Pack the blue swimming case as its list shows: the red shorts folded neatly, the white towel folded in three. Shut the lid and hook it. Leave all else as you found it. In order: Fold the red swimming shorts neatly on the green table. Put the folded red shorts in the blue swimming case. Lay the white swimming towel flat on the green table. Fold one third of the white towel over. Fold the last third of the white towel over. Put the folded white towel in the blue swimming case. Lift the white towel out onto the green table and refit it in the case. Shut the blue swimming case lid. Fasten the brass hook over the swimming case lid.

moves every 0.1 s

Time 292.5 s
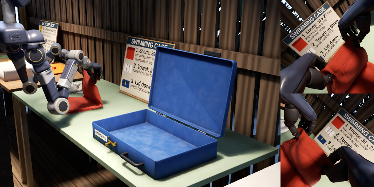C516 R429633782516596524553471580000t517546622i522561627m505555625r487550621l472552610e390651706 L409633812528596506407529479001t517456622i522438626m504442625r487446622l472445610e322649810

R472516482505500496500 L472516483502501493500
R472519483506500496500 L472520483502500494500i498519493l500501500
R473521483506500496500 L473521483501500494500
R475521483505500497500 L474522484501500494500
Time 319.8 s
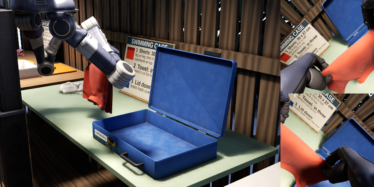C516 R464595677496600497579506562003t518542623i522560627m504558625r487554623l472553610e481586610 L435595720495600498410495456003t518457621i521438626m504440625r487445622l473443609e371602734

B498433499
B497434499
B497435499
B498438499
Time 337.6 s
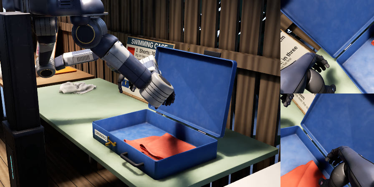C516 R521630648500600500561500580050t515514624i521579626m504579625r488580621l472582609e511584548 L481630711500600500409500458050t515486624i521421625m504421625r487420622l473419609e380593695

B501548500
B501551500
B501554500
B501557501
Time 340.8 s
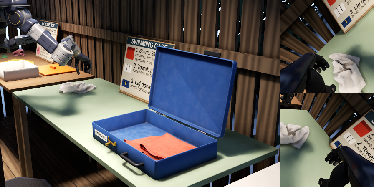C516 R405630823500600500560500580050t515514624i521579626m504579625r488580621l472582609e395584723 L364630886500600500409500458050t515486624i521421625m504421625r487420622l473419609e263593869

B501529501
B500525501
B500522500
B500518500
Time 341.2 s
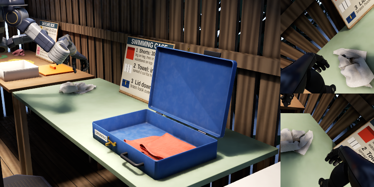C516 R398630833500600500560500580050t515514624i521579626m504579625r488580621l472582609e389584733 L357630896500600499409500457050t515486624i521421625m504421625r487420622l473419609e256593878

B500514500
B500509500
B501505500
hold
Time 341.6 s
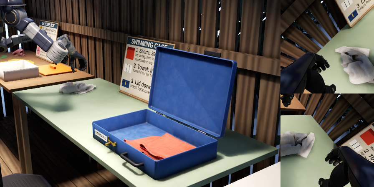C516 R396630837500600500560500580050t515514624i521579626m504579625r488580621l472582609e387584736 L354630899500600499409500457050t515486624i521421625m504421625r487420622l473419609e254593882

hold
hold
hold
hold
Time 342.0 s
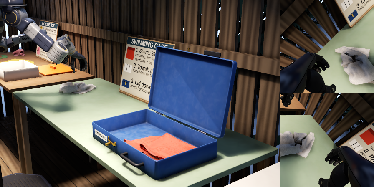C516 R396630836500600500560500580050t515514624i521579626m504579625r488580621l472582609e387584737 L355630899500600500409500457050t515486624i521421625m504421625r487420622l473419609e254593882

hold
hold
hold
hold
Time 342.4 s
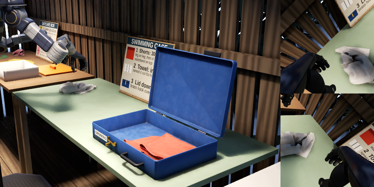C516 R396630837500600500560500580050t515514624i521579626m504579625r488580621l472582609e387584737 L355630899500600500409500457050t515486624i521421625m504421625r487420622l473419609e254593882

R499503499e500503501 L499503499e501503501
R499510499e500510501 L499510499e501510501
R499517499e500517501 L499517499e501517500
R500523499e499521500 L499523499e501521499
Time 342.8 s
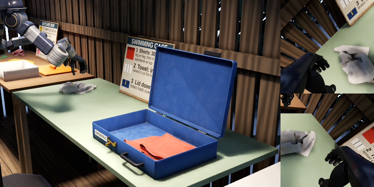C516 R396636837500600500560500580050t515514624i521579626m504579625r488580621l472582609e386589737 L355636899500600500409500457050t515486624i521421625m504421625r487420622l473419609e254598882

R500524499e499522500 L499524499e501522499
R499522499e500521501 L500521499e501521500
R499520499e500520501 L500520499e501520500
R499518499e500519501 L499519499e501519501
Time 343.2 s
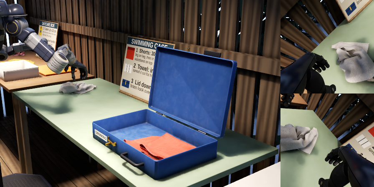C516 R396646837500600500560500580050t515514624i521579626m504579625r488580621l472582609e386598736 L355646899500600500409500457050t515486624i521421625m504421625r487420622l473419609e254607881

R500518499e501519501 L499518499e501519501
R500514499e502518501 L499514499e501518503
R499507499e503512501 L499507499e502513504
hold
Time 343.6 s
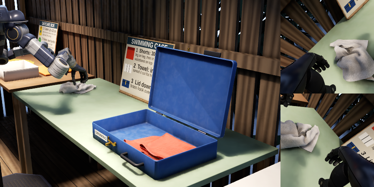C516 R396651837500600500560500580050t515514624i521579626m504579625r488580621l472582609e387606736 L355651899500600500410500457050t515486624i521421625m504421625r487420622l473419609e254615882

hold
R499500499 L499500499
hold
Rt500502500i500498500m500498500r500499500 Lt500501500i500498500m500498500r500498500l500498500
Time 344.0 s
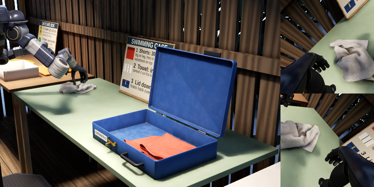C516 R396651836500600500560500580050t515514624i521579626m504579625r488580621l472582609e387605736 L355651899500600500409500457050t515486624i521421625m504421625r487420622l473418609e254615882

R500500503500503500500t500505500m500499500r500496500l500496500 Lt500505500i500495500m500495500r500495500l500495500
R501500508500507500500t500501500i500499500r500499500l500499500 Ll500495500
R501501511500510500500t501506500i500496500m500498500r500497500l500497500 L499499500
R502500513500512500500t501500500i500499500m500499500r500499500l500501500 L498499501499501499500
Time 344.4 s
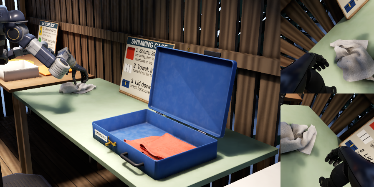C516 R397651840500600500569500573043t515518624i521576626m504577625r488577621l472579610e386607741 L355651899500600499409500458059t515490624i521416625m504416625r487415622l472413609e254615882

R502501515500513500500t500506499i500496499m500498499r500498500l500498500 L497498502
R501502516500514500500t500499500i500500499m500498500 L497497502499500499500
R501503516500516500500 L497496502498500498500
R502504517500517500500i500501500 L496496503497500498500
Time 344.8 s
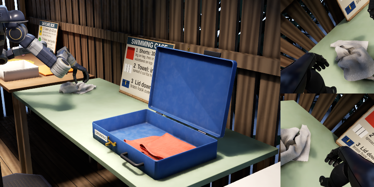C516 R397652847499600500582501558041t515519624i521575625m504576625r488576621l472578610e385609753 L354650900502600497409501458060t515491624i521416625m504416625r487415622l472413609e252615882

R502505517500517500500e499496532 L495495505496500498500
R502505517500517500500 L494494505496500497500
R501506517500518500500 L493494505496500497500
R500507516500518500500 L493494505495500497500
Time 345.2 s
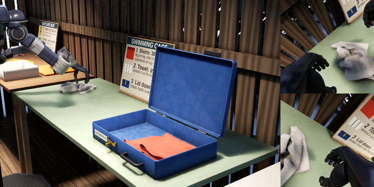C516 R398655856498600500595502530042t515518624i521575625m504575625r488576621l472578610e384607767 L351647903507599490409502458060t515491624i521416625m504416625r487415622l472413609e249614881

R500507515500517500500 L492493507495500496500
R500508514500517500500 L492492507495500496500
R500511513500516500500 L491492508494500496500
R500514512500515500500 L490491508493500496500
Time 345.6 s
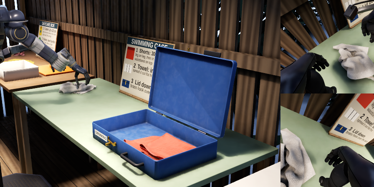C516 R398660863498600500600502505042t515518624i521575625m504575625r488576621l472578610e379606781 L348644906513597481409504458060t515491624i521416625m504416625r487415622l472413609e246613880

R500519511500514501500 L489490509491499495500
R499523509500513501500 L487489510490498494500e491497499
R499523507501512501500 L487490510491498494500
R499521506501510501500 L488490509492499495500
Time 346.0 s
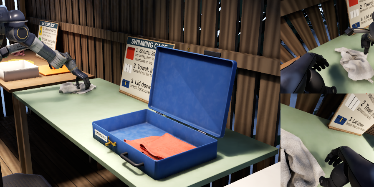C516 R398670867496600500599504486042t515518624i521575625m504575625r488576621l472578610e372604792 L343640911522592469411506455060t515491624i521416625m504416625r487415622l472413609e242612879

R499514503500506501500 L492493504494499497500
R500504500500503500500 L497497501
hold
R500499498 L500499498
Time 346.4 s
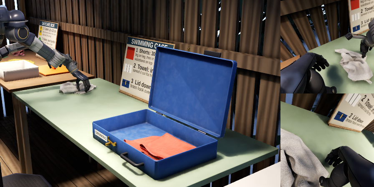C516 R398672868496600500598504481042t515518624i521575625m504575625r488576621l472578610e369603795 L342639912524591465411506454060t515491624i521416625m504416625r487415622l472413609e241612879

hold
hold
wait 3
R500500498
R500502498
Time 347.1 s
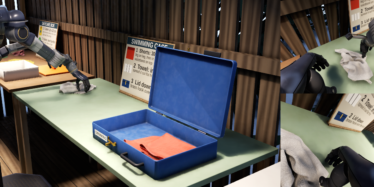C516 R398672868496600500598504482042t515518624i521575625m504575625r488576621l472578610e369603795 L341639912524591465411506454060t515491624i521416625m504416625r487415622l472413609e241612879

R500504498
R500505498
R500506497
R500506497
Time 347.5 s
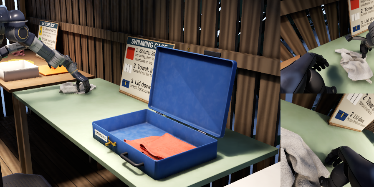C516 R398675868496600500598504481042t515518624i521575625m504575625r488576621l472578610e368603796 L341639912524591465411506454060t515491624i521416625m504416625r487415622l472413609e241612879

R500505498
R500503498
R500502498
hold
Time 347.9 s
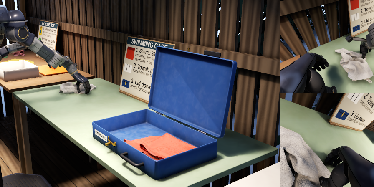C516 R398676868496600501598504482042t515518624i521575625m504575625r488576621l472578610e368604796 L341638912524591465411506454060t515491624i521416625m504416625r487415622l472413609e241612879

hold
R499502498t500503500m500499500r500494500l500494500
Rt501510499i500496500m500498500
R499503498500500501500t501518497i500492499m500495499
Rt502520496i500490499m500494499
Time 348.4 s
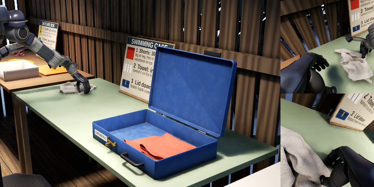C516 R398676868496600501598504482037t515521624i521574625m504574625r488571621l472573610e368604796 L341639912524591465411506454060t515491624i521416625m504416625r487415622l472413609e241612879

Rt502522494i499488498m501492499r500497500l500497500
R498502498t502519493i499488497m501492498r500496500l500496500
Rt501515495i500489498m500492499r500494500l500494500
Ri500492498m500494499r500494500l500494500
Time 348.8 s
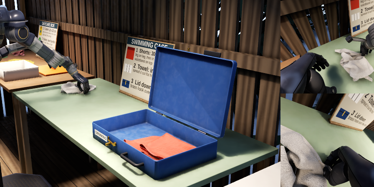C516 R398677868495600501598505482003t517544618i520561623m504563623r488566621l472568610e368604796 L342639912524591465411506454060t515491624i521416625m504416625r487415622l472413609e241612879

R499500498501500501500t501509497i500492498m500495499
R499501498t501510496i500490497m500495499r500496500l501496500
Rt501511496r500497500l501497500
R498501499500500501500i500489497m500495499r500497500l500497500
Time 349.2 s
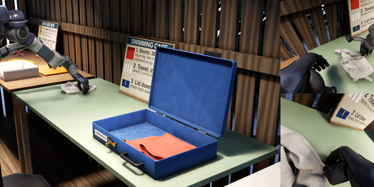C516 R398676868495600501598506481000t517545619i521561624m504560623r488561621l473563610e368604795 L341638912524591465411506454060t515491624i521416625m504416625r487415622l472413609e241612879

Rt500512495r500497500l500497500
Ri499487497m500495499
R498502499500499501500t500513494i499487496r500498500l500498500
Ri499487496m500495499r500498500l500498500
